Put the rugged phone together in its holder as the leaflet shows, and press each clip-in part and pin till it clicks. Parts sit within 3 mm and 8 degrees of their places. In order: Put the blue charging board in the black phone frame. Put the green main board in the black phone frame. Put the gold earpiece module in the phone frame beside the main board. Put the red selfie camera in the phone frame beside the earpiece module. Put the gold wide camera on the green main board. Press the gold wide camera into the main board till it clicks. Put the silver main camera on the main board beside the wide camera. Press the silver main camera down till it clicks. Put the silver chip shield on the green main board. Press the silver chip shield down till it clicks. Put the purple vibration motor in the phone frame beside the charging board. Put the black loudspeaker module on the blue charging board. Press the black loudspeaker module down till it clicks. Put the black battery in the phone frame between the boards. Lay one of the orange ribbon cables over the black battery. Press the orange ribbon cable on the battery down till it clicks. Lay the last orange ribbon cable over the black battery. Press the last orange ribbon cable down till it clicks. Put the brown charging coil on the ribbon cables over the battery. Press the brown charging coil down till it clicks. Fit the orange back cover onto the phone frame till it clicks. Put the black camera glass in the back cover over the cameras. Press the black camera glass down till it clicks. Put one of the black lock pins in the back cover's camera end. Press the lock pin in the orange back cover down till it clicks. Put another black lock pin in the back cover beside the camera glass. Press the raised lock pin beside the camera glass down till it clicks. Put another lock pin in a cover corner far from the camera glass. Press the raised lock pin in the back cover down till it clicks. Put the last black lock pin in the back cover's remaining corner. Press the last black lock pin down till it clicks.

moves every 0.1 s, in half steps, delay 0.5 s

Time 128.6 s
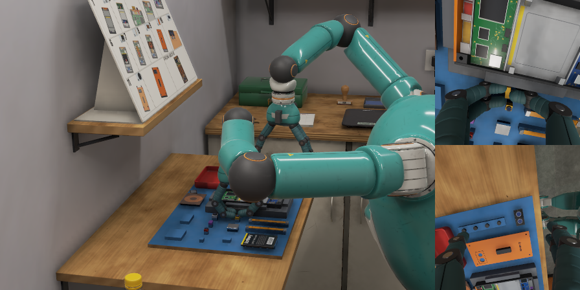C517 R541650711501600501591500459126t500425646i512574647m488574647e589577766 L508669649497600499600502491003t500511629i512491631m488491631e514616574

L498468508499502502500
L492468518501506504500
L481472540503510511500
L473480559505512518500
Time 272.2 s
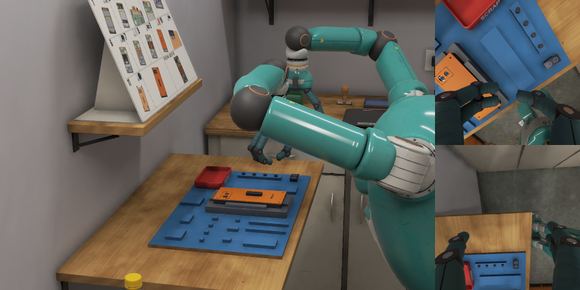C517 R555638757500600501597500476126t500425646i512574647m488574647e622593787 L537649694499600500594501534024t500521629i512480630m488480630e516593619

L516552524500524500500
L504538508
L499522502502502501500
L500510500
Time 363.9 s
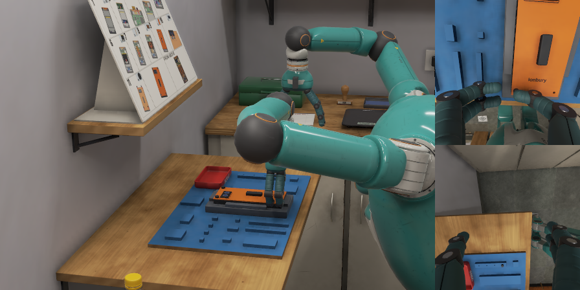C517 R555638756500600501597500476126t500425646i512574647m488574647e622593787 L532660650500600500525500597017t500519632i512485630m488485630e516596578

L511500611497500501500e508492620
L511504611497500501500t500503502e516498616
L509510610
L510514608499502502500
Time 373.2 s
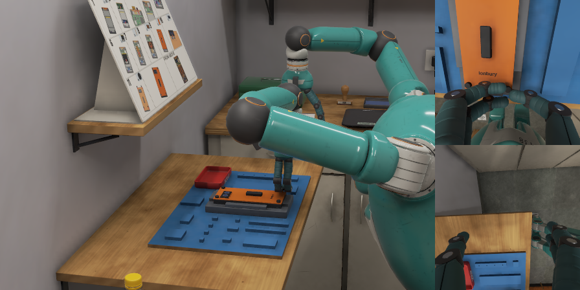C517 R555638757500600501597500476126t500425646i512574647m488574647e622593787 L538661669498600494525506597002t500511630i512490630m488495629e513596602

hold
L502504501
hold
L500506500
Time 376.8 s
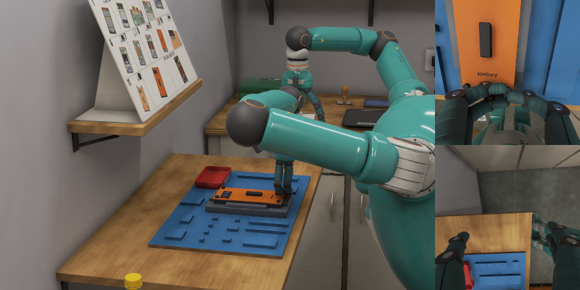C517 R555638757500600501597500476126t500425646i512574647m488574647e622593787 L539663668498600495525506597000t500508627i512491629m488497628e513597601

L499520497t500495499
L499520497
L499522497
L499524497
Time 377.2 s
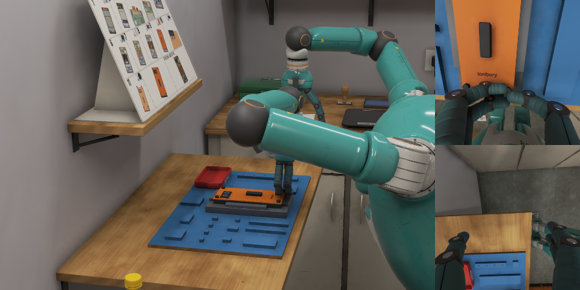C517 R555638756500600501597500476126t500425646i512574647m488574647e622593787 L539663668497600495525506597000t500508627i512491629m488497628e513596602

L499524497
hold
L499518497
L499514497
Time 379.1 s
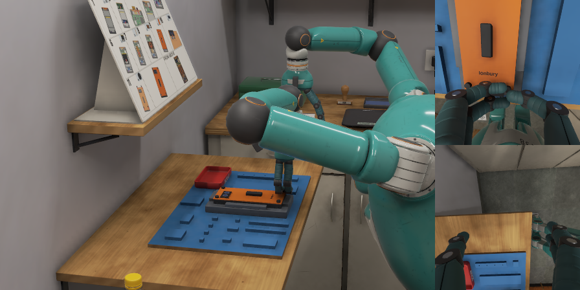C517 R555638757500600501597500476126t500425646i512574647m488574647e622593787 L539662668498600494525506597000t500507628i512491631m488496629e513595601

L501506503t500496497i500506497m500502499
L501506503t500499499i500502499m500501499
Lt500501500i500499500m500499500
Lt500503501i500498500m500497501
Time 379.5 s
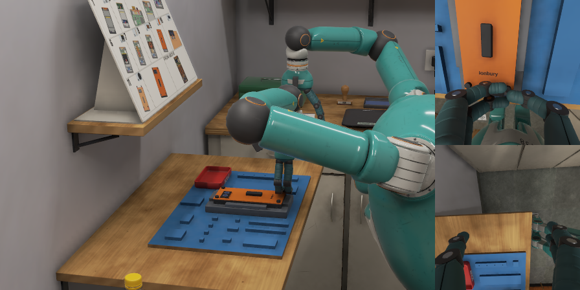C517 R555638757500600501597500476126t500425646i512574647m488574647e622593787 L539662668498600494525506597000t500507628i512491631m488496629e513595601

Lt500504501i500497500m500495501
Lt500505500i500496500m500494500
Lt500509501i500492500m500490501
Li500492500m500491501
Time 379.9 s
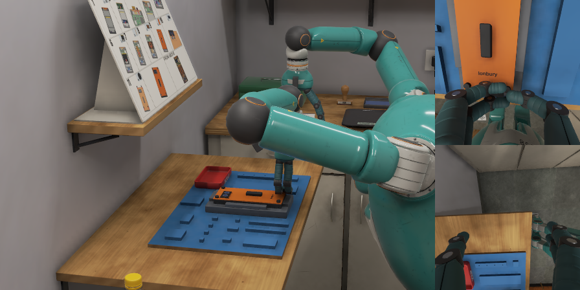C517 R555638756500600501597500476126t500425646i512574647m488574647e622593787 L539662668498600494525506597000t500508628i512489631m488496629e513596602

Li500493500
Li500495501
hold
L500498500
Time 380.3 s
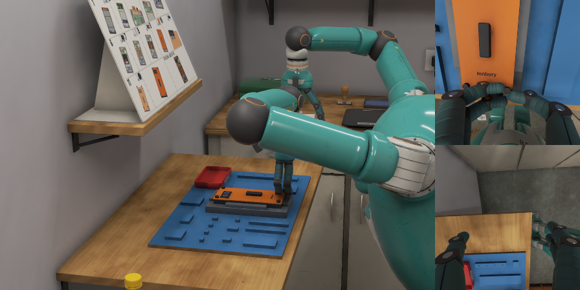C517 R555638757500600501597500476126t500425646i512574647m488574647e622593787 L539663669498600494525506597006t500512628i512487630m488491629e513596602

L500496500i500499501
L500492500i500501500
L500490500i500504500
L500490500i500505500
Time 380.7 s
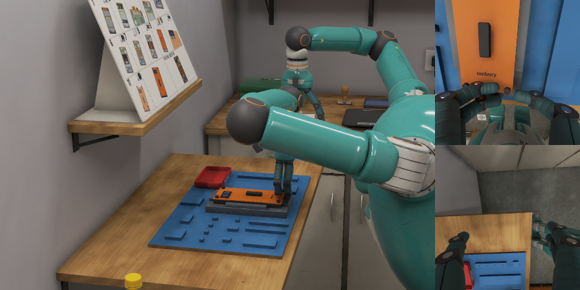C517 R555638757500600501597500476126t500425646i512574647m488574647e622593787 L539663669498600494525506597020t500519629i512479630m488483630e513596602

L500492500
hold
hold
hold
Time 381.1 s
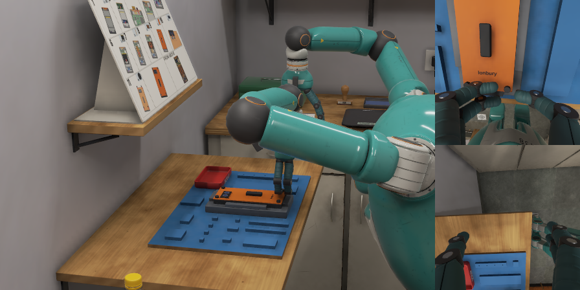C517 R555638757500600501597500476126t500425646i512574647m488574647e622593787 L539661669498600494525506597020t500519629i512479631m488483630e513595602

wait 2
L495488494503500499500
L492480487504500499500
L487492481507500498500
L487510481507500498500
L491512489
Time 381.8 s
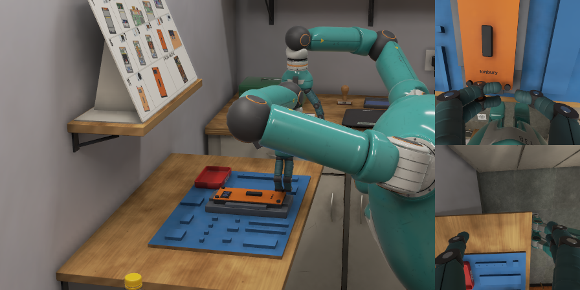C517 R555638757500600501597500476126t500425646i512574647m488574647e622593787 L539660669498600494525506597018t500519629i512483631m488483630e514595602

L497508497
L499512502
L501520503
L502522501
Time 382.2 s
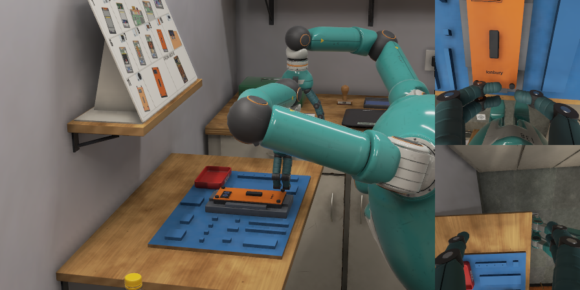C517 R555638757500600501597500476126t500425646i512574647m488574647e622593787 L537658666499600498525502597018t500519629i512483631m488483630e514595595

L501524498t500501502
L499524497
L499520497t500502505
Lt500503506
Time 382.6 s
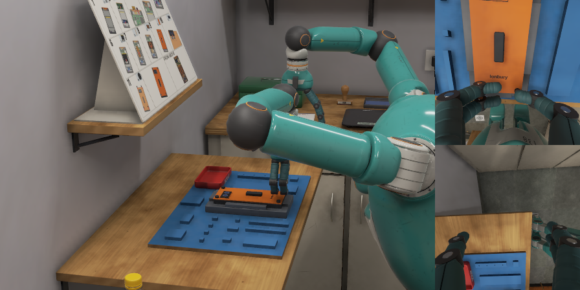C517 R555638757500600501597500476126t500425646i512574647m488574647e622593787 L536661665499600499525501597018t500518628i512483631m488483630e513597594

Lt500504507
Lt500505507
Lt500506508
Lt500506509
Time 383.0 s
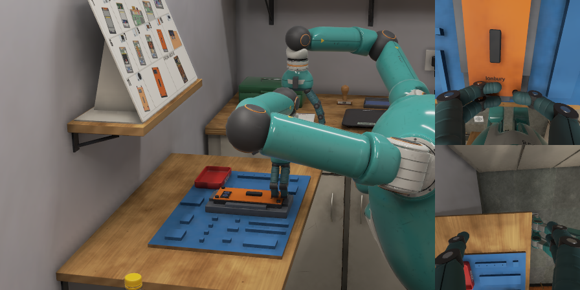C517 R555638757500600501597500476126t500425646i512574647m488574647e622593787 L537662666499600500525500597015t500515625i512483630m488483630e513598595

Lt500507510
L497516495t500508510
L498504493t500509511
L499490491496498499500t500515510i500495500m500495500
L496472492496494499500t500517508i500494500m500494500e508476494
L494452492498486499500t500516505
L485430481500466500500t500503498
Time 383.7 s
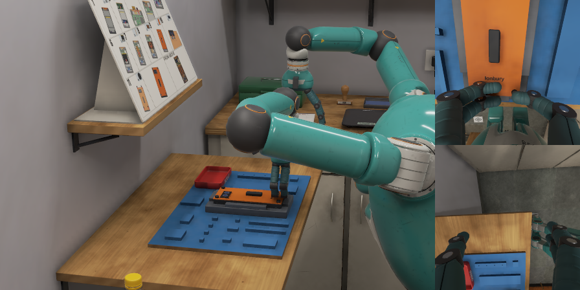C517 R555638757500600501597500476126t500425646i512574647m488574647e622593787 L537662666499600501525500597015t500515627i512483631m488483630e513598594

L474416469500444500500t500494494
L467416460498426499500t500493494
L464426455498418499500t500495496
L463440457500420500500e530466451
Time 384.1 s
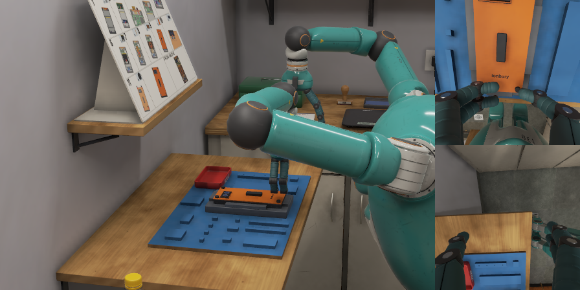C517 R555638757501600501597500476126t500425646i512574647m488574647e622593787 L535656664500600499520501598036t500531636i512478631m488478630e514593592

L467452460500428500500
L474468469500442500500
L482482477498458499500
L489490488498478499500
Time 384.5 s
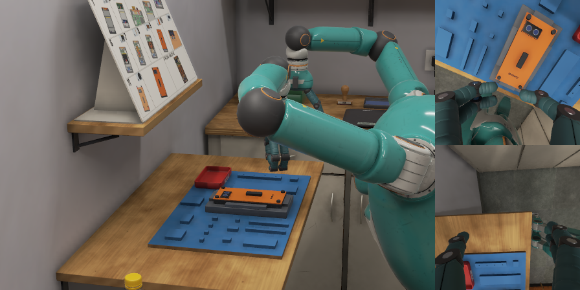C517 R555638757500600501597500476126t500425646i512574647m488574647e622593787 L529638656500600499469501595031t500525630i512477631m488477630e520585582

L497492497
L500496500500500500500
hold
hold
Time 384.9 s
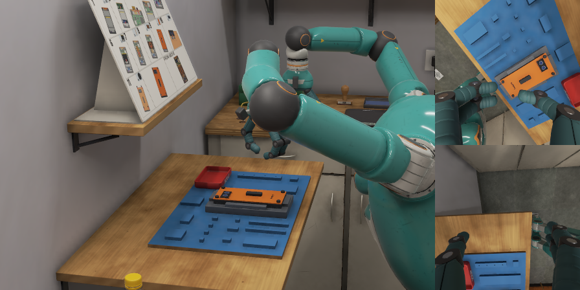C517 R555638757500600501597500476126t500425646i512574647m488574647e622593787 L523630649500600499430501571030t500524630i512477631m488477630e524581575

hold
L500500500
hold
hold
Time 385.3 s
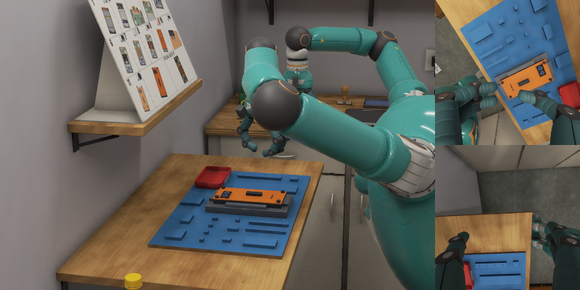C517 R555638757500600501597500476126t500425646i512574647m488574647e622593787 L523630649500600499429501571030t500524630i512477631m488477630e525581575

hold
hold
hold
hold
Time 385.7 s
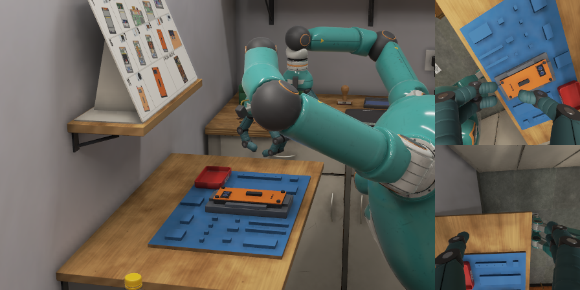C517 R555638757500600501597500476126t500425646i512574647m488574647e622593787 L523629649500600499429501571030t500524630i512477631m488477630e525581575

hold
hold
hold
hold
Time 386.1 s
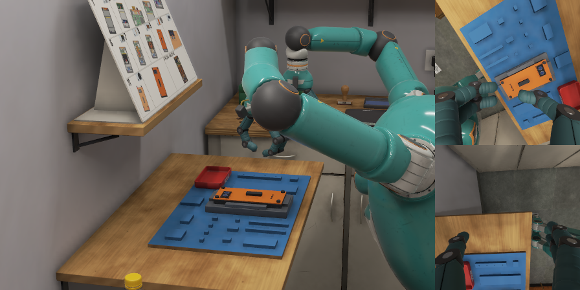C517 R555638757500600501597500476126t500425646i512574647m488574647e622593787 L523629649500600499429501571030t500524630i512477631m488477630e525581575

done
